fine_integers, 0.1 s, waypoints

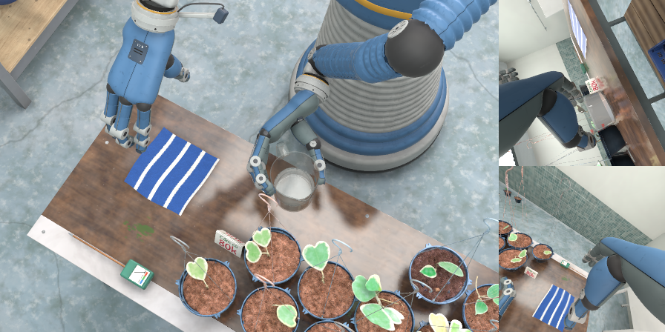R 757 -242 1103, 0 0 -100, 100 0 0, 154, tips 26 -17 196, 37 167 199, 7 168 200, -22 168 194. L 672 40 817, 72 66 -23, -68 74 1, 103, tips 29 -10 198, 37 -138 200, 7 -140 199, -22 -141 193. Camera 1151 285 2351, -28 -22 -93, -51 86 -5
75665,-24233,110314,-22204,-22196,19,15360,2631,-1731,19637,3711,16702,19851,696,16783,19960,-2207,16841,19372,67188,3951,81653,-6594,17090,5321,10347,2865,-964,19811,3712,-13803,19976,734,-14000,19947,-2153,-14139,19334

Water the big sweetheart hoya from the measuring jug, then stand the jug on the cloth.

75661,-24241,110343,-22215,-22206,16,15360,2630,-1731,19637,3712,16702,19851,695,16783,19960,-2208,16840,19372,67152,7031,83650,-6882,18597,4731,8911,2462,-3763,19611,3679,-12153,19950,733,-13109,19856,-2162,-13829,19343
